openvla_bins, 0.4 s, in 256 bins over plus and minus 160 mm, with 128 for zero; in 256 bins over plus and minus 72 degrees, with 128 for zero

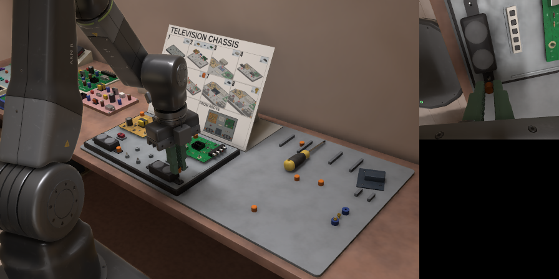R -71 60 1070, 7 86 50, 77 -37 52, 11. Base. Camera 1355, -7 -86 -50

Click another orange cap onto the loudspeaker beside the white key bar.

129 139 135 128 128 128 0 128 128 128
